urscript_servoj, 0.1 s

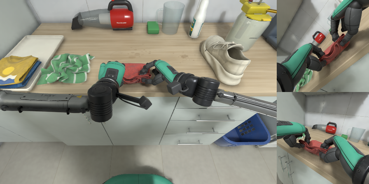R joints 55 60 -74 125 4 -26 95, 475 -22 929, 24 64 -73, 87 19 45, 4, tips 17 40 122, 24 59 125, 6 60 124, -10 43 56, -22 42 51. L joints 77 45 -96 133 0 -88 83, 470 75 928, 49 12 -86, -87 15 -47, 2, tips 16 -40 122, 23 -57 125, 6 -57 124, -10 -43 56, -22 -42 51. Torso joints 250. Base. Head 0 46. Camera 130 0 1294, 61 0 -80, 0 -100 0
servoj([0.9591, 1.0400, -1.2911, 2.1870, 0.0689, -0.4504, 1.6542]) # right
rq_move(244) # right
set_thumb([0.017, 0.040, 0.122]) # right
set_index([0.024, 0.059, 0.125]) # right
set_middle([0.006, 0.060, 0.124]) # right
set_ring([-0.010, 0.043, 0.056]) # right
set_little([-0.022, 0.042, 0.051]) # right
servoj([1.3426, 0.7898, -1.6741, 2.3248, -0.0006, -1.5386, 1.4554]) # left
rq_move(250) # left
set_thumb([0.016, -0.040, 0.122]) # left
set_index([0.023, -0.057, 0.125]) # left
set_middle([0.006, -0.057, 0.124]) # left
set_ring([-0.010, -0.043, 0.056]) # left
set_little([-0.022, -0.042, 0.051]) # left
set_torso([0.250])
set_base([0.000, 0.000, 0.0000])
set_head([0.0011, 0.8013])

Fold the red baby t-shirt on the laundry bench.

servoj([1.0892, 1.0464, -1.3482, 2.1859, 0.2492, -0.4773, 1.5785]) # right
rq_move(255) # right
set_thumb([0.017, 0.056, 0.116]) # right
set_index([0.022, 0.049, 0.121]) # right
set_middle([0.005, 0.051, 0.121]) # right
set_ring([-0.011, 0.043, 0.055]) # right
set_little([-0.021, 0.041, 0.051]) # right
servoj([1.3728, 0.7966, -1.6271, 2.3246, 0.0829, -1.5273, 1.4120]) # left
rq_move(255) # left
set_thumb([0.018, -0.056, 0.116]) # left
set_index([0.022, -0.047, 0.121]) # left
set_middle([0.005, -0.049, 0.120]) # left
set_ring([-0.011, -0.042, 0.056]) # left
set_little([-0.021, -0.042, 0.051]) # left
